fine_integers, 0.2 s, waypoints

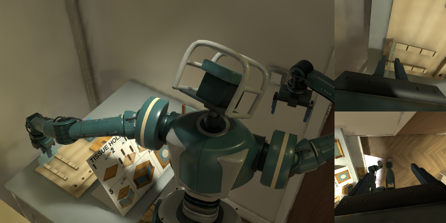R 361 -209 1132, 0 0 -100, 0 -100 0, 110. L 35 773 827, 0 1 -100, -19 -98 -1, 24. Base. Camera -733 -196 2117, 66 30 -69, 39 -92 -3
36057,-20868,113245,-31411,4,1,11000,3459,77274,82659,-31200,3051,76,2377,0,0,0

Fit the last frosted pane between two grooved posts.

36056,-20866,113244,-31411,3,2,11000,3438,77267,82663,-31200,3047,81,175,-19,-5,3
